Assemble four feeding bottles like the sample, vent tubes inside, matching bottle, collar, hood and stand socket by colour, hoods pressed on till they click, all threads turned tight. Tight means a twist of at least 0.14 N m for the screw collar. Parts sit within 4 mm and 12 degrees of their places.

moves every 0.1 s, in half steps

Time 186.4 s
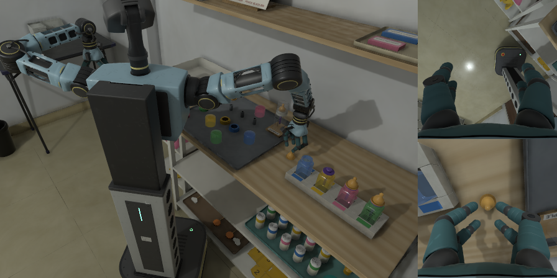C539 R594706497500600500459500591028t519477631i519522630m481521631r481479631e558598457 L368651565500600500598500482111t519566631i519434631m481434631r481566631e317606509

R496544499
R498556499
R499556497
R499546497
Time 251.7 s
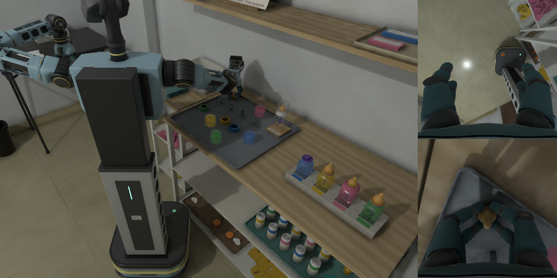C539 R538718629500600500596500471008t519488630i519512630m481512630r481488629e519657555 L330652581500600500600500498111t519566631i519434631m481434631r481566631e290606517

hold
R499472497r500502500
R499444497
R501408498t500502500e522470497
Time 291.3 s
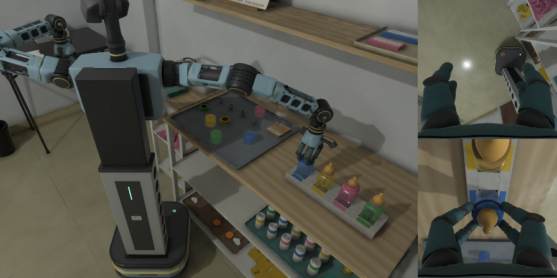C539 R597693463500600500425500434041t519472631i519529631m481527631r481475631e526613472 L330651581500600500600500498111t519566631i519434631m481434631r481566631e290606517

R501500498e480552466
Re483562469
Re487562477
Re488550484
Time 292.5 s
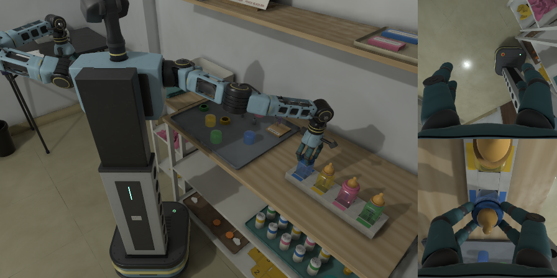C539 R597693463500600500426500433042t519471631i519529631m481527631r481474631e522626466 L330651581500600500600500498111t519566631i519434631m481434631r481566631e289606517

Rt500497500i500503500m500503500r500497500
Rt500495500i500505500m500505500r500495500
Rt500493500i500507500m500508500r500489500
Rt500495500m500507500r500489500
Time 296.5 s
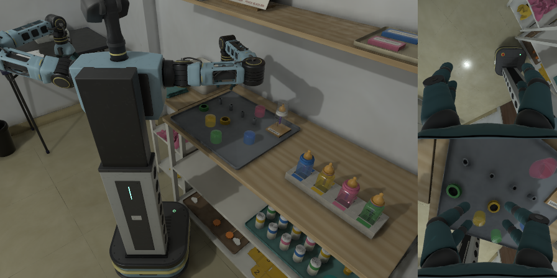C539 R520676587500600499592499462056t519464631i519536631m481536631r481464631e542623513 L330652581500600500600500498111t519566631i519434631m481434631r481566631e289606517

R387510556502454501500
R388520552502452501500
R394538548501452503500
R404558542501452503500
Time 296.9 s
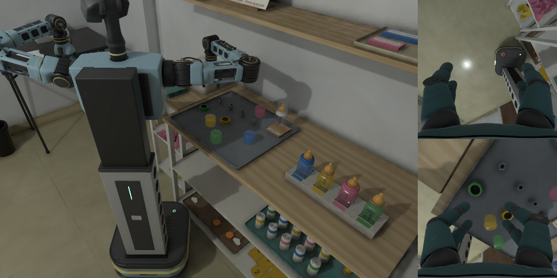C539 R501681597501600500599499489056t519464631i519536631m481536631r481464631e540629529 L330652581500600500600500498111t519566631i519434631m481434631r481566631e289606517

R429584532501454503500
R451604520502454501500
R477614507502454501500
R491614501502454501500e492526512
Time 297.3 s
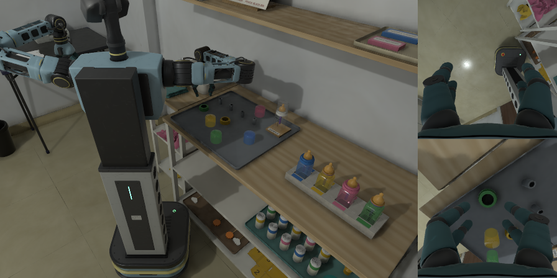C539 R492698601500600499599500517056t519464631i519536631m481536631r481464631e537636539 L330652581500600500600500498111t519566631i519434631m481434631r481566631e289606517

R501598496502452501500e493518508
R503576497502456501500
R503544497502468501500
hold
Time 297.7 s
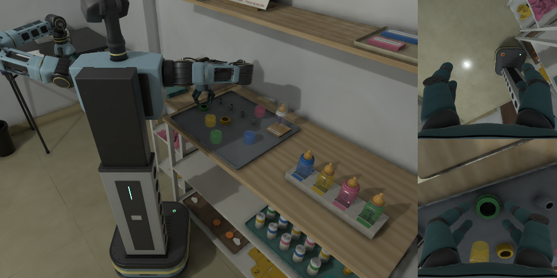C539 R492710601500600500592500540056t519464631i519536631m481536631r481464631e536638540 L330652581500600500600500498111t519566631i519434631m481434631r481566631e289606517

hold
R501500498500500500500
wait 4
R501498496
hold
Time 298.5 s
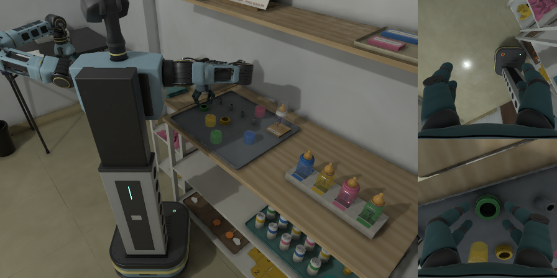C539 R492711601500600500591500540056t519464631i519536631m481536631r481464631e536639540 L330652581500600500600500498111t519566631i519434631m481434631r481566631e289606517

hold
hold
R501514496
R501528496
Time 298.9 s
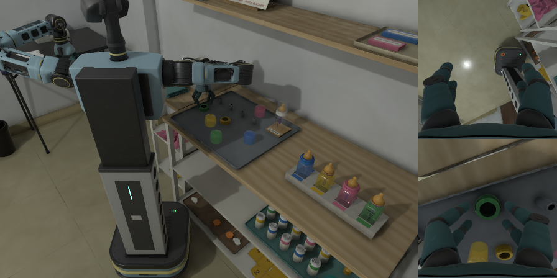C539 R493712600500600500592500540056t519464631i519536631m481536631r481464631e536639540 L330652581500600500600500498111t519566631i519434631m481434631r481566631e289606517

R501538496
R501540498
R501530498
R501518498
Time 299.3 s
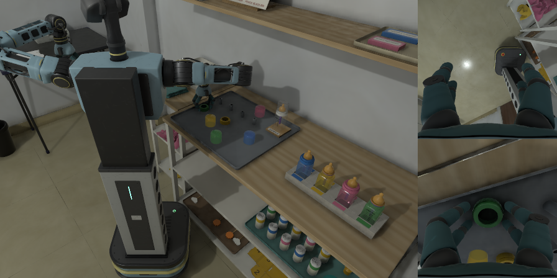C539 R493718600500600500592500540056t519464631i519536631m481536631r481464631e535641540 L330652581500600500600500498111t519566631i519434631m481434631r481566631e289606517

hold
R501502498
hold
Rt500505500i500495500m500495500r500505500
hold
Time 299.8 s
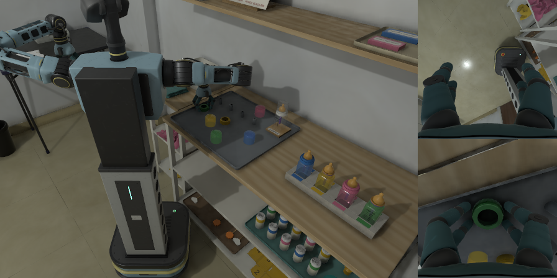C539 R493719600500600500592500540052t519466631i519535631m481534631r481465631e535641541 L330652581500600500600500498111t519566631i519434631m481434631r481566631e289606517

Rt500505500i500495500m500495500r500505500
Rt500505500i500495500m500495500r500505500
Rt500505500i500495500m500495500r500505500
Rt500504500i500495500m500495500r500505500
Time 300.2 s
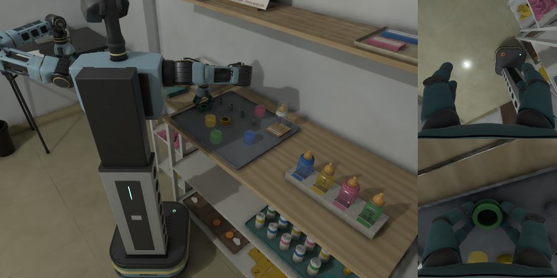C539 R493719600500600500592500540043t519471631i519530631m481529631r481470631e535641541 L330652581500600500600500498111t519566631i519434631m481434631r481566631e289606517

Rt500502500r500503500
Rt500507498i500487497m500488497r500512497
Rt500513497i500479494m500479494r500521494
Rt500515496i500476493m500477493r500524493
Rr500522493
Ri500478493m500478493
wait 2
R504480493
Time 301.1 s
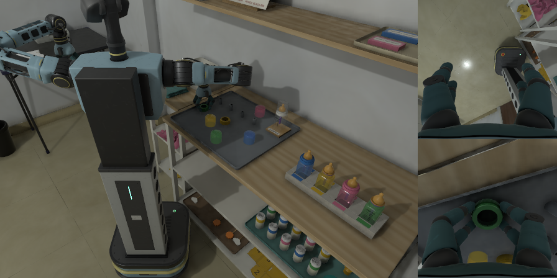C539 R493719600500600500592500540038t519473630i519528631m481527631r481472631e535641541 L330652581500600500600500498111t519566631i519434631m481434631r481566631e289606517

R513462485
R533444462
R556440438
R575440417
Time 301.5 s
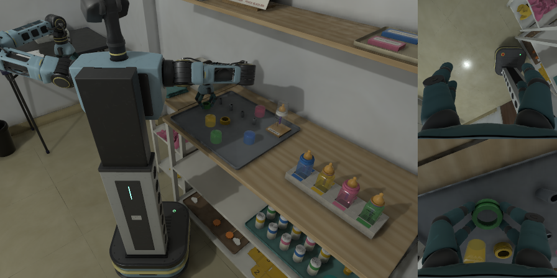C539 R497711595500600500592500540038t519473630i519528631m481527631r481472631e539636533 L330652581500600500600500498111t519566631i519434631m481434631r481566631e289606517

R585446408
R590450405
R590452405
R592454406e491436377
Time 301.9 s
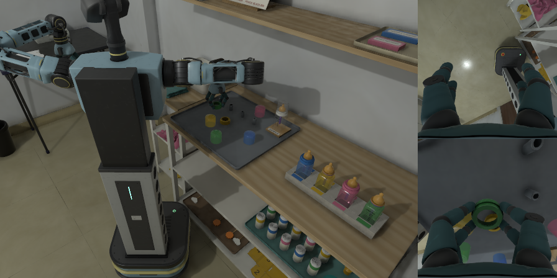C539 R512702580500600501591500540038t519473630i519528631m481527631r481472631e542624513 L330651581500600500600500498111t519566631i519434631m481434631r481566631e289606517

R594454406
R597454409
R599454410
R600452413
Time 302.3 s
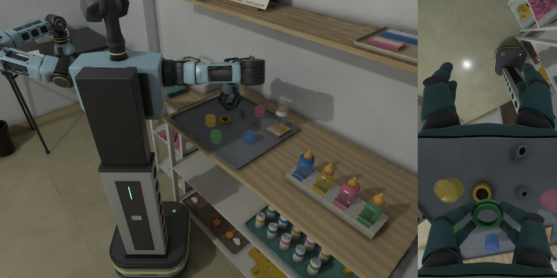C539 R528694564500600500591500540038t519473630i519528631m481527631r481472631e537614492 L330652581500600500600500498111t519566631i519434631m481434631r481566631e289606517

R603452416
R604452420e456478427
R605452423e460488441
R606454425
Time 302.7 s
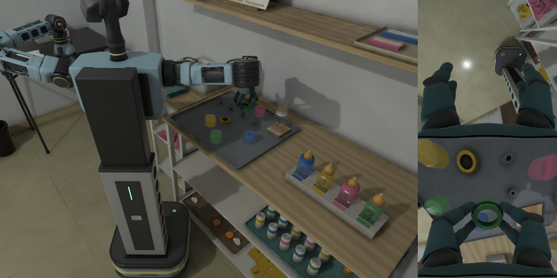C539 R546686550500600500591500540038t519473630i519528631m481527631r481472631e530609479 L330652581500600500600500498111t519566631i519434631m481434631r481566631e289606517

R610452428
R611454431
R612454433
R613454436
